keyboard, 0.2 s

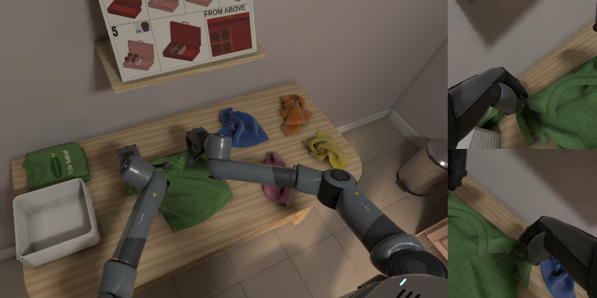R -21 890 627, -7 99 12, -47 -14 87, 1, tips 18 44 120, 25 61 125, 6 61 125, -13 54 121. L -215 886 546, -7 99 15, 45 16 -88, 0, tips 16 -44 121, 24 -57 124, 6 -56 124, -13 -52 121. Base. Camera 1757, 8 81 58, 100 -10 0

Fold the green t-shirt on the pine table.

R> a7 f11 w9 i1 j1 x1 L> a7 f11 w10 i1
